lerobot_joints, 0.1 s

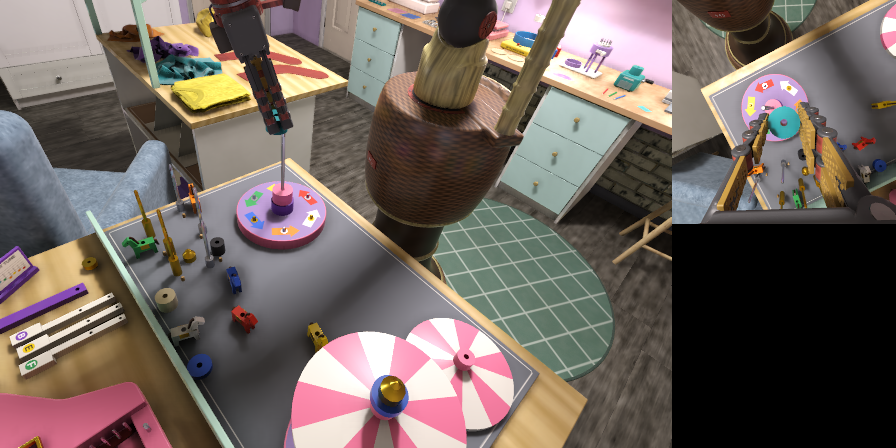R joints -19 14 24 87 6 70 16, 531 189 299, -31 0 -95, 0 100 0, 38. Torso joints 246. Camera 638 780 618, -29 -66 -70, -95 29 12
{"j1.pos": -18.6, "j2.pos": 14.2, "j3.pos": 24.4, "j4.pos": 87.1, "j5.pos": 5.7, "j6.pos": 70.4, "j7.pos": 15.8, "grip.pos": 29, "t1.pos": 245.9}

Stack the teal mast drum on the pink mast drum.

{"j1.pos": -18.2, "j2.pos": 13.6, "j3.pos": 24.6, "j4.pos": 87.7, "j5.pos": 5.5, "j6.pos": 70.1, "j7.pos": 15.5, "grip.pos": 25, "t1.pos": 245.9}
